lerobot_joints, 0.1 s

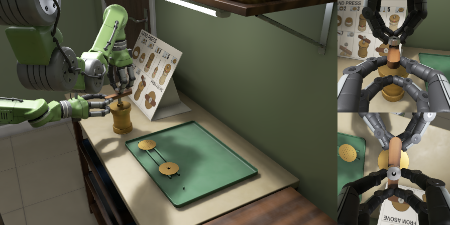R joints -29 13 37 63 119 149 65, 507 37 175, 0 0 -100, 12 99 0, 19, tips 18 -17 146, 18 18 146, -18 6 143, -18 -7 143. L joints -41 -30 -1 110 85 34 -6, 438 50 131, 96 -19 -20, -20 -98 0, 16, tips 18 15 146, 18 -16 146, -18 -6 142, -18 4 142. Torso joints 755. Base. Camera -255 -856 683, 66 58 -47, 65 -76 -3
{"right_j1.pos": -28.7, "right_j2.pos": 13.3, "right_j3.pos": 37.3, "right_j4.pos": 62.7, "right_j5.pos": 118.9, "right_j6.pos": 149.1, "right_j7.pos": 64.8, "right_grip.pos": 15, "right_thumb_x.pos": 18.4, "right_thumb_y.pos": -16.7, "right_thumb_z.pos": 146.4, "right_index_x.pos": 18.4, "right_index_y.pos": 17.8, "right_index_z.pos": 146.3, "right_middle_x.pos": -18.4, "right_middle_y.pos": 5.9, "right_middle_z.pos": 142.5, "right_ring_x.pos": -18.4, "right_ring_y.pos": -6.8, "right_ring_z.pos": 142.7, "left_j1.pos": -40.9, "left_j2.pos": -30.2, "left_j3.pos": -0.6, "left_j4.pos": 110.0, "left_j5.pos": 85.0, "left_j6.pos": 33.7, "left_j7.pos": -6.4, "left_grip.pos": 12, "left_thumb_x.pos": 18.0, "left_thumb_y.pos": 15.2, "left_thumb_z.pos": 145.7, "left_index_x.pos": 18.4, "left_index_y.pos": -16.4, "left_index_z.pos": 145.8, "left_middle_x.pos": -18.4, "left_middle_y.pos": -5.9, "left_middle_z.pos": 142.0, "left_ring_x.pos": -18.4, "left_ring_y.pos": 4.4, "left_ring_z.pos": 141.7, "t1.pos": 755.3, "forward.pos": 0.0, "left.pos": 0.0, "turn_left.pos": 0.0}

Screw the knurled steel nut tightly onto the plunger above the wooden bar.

{"right_j1.pos": -28.0, "right_j2.pos": 13.7, "right_j3.pos": 32.9, "right_j4.pos": 68.1, "right_j5.pos": 115.6, "right_j6.pos": 153.2, "right_j7.pos": 89.1, "right_grip.pos": 3, "right_thumb_x.pos": 18.4, "right_thumb_y.pos": -1.0, "right_thumb_z.pos": 140.4, "right_index_x.pos": 18.4, "right_index_y.pos": -5.6, "right_index_z.pos": 136.4, "right_middle_x.pos": -18.4, "right_middle_y.pos": -3.7, "right_middle_z.pos": 138.0, "right_ring_x.pos": -18.4, "right_ring_y.pos": 3.4, "right_ring_z.pos": 138.0, "left_j1.pos": -40.8, "left_j2.pos": -30.3, "left_j3.pos": -0.6, "left_j4.pos": 110.0, "left_j5.pos": 85.0, "left_j6.pos": 33.7, "left_j7.pos": -6.4, "left_grip.pos": 1, "left_thumb_x.pos": 18.0, "left_thumb_y.pos": -5.7, "left_thumb_z.pos": 135.7, "left_index_x.pos": 18.4, "left_index_y.pos": 14.5, "left_index_z.pos": 129.8, "left_middle_x.pos": -18.4, "left_middle_y.pos": 12.1, "left_middle_z.pos": 132.0, "left_ring_x.pos": -18.4, "left_ring_y.pos": -13.6, "left_ring_z.pos": 131.6, "t1.pos": 755.1, "forward.pos": 0.1, "left.pos": -0.1, "turn_left.pos": 0.0}
